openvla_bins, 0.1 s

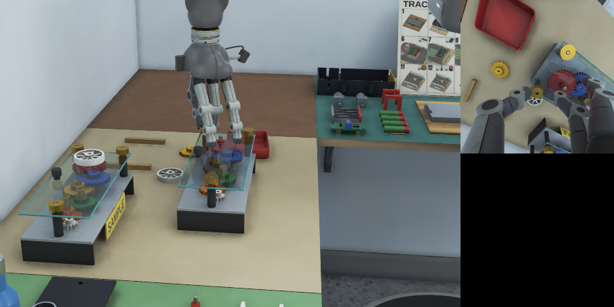R -53 -66 1463, -1 93 37, 42 34 -84, 20, tips 0 -23 175, 30 95 177, 0 21 178, -30 100 174. Base. Camera 603, 1 -93 -37

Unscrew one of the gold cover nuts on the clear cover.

128 128 128 128 138 132 32 128 126 129 128 128 128 128 131 129 128 128 128 128 128 128
